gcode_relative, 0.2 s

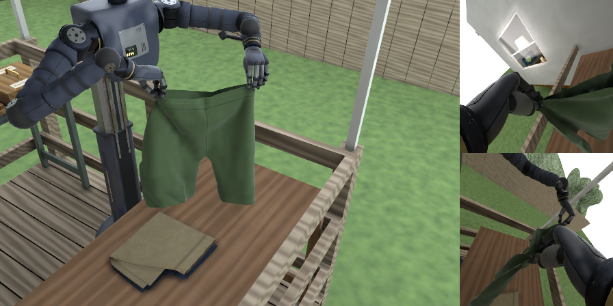R 404 -154 554, 6 25 -97, 22 94 26, 0, tips 16 42 124, 21 51 126, 5 48 126, -12 47 122, -28 49 109. L 606 94 554, 24 -31 -92, -71 59 -38, 0, tips 15 -38 125, 21 -51 126, 5 -48 126, -12 -47 122, -28 -49 109. Base. Camera 1376 -970 1224, -51 63 -59, 77 63 2

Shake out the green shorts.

T1 G91 G1 X0.0 Y-0.3 Z0.0
T2 G91 G1 X0.0 Y-0.3 Z0.0
